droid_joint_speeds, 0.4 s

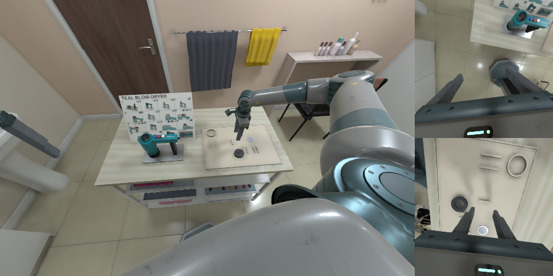R joints 80 61 -108 101 -100 65 -28, 544 -418 924, 0 0 -100, 94 -33 0, 55. L joints -26 130 33 123 121 -71 49, 463 328 1275, 0 0 -100, 0 -100 0, 128. Torso joints 865. Base. Head -24 52. Camera 124 -31 1583, 56 -25 -79, -40 -91 0

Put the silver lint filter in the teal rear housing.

[-0.09, 0.21, -0.06, -0.25, 0.10, -0.21, -0.47, 0.57, 0.00, 0.00, 0.00, -0.01, 0.01, -0.01, 0.00, 0.00, -0.003, 0.000, 0.000, 0.000, 0.00, 0.00]
